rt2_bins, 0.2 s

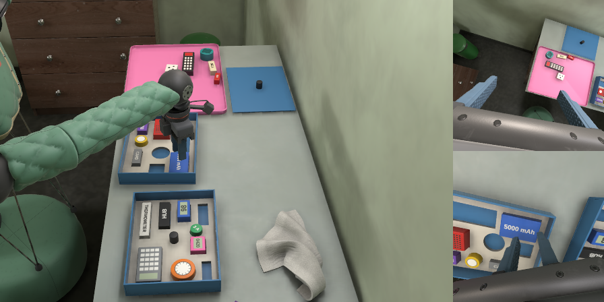R 690 -402 83, 0 0 -100, 33 -94 0, 31. L 584 385 478, 43 0 -90, 0 -100 0, 110. Base. Camera 660 -1447 966, 12 75 -65, 99 -14 2

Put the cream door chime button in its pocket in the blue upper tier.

0 141 172 128 129 128 154 183 128 128 128 128 128 128 0 128 128 128
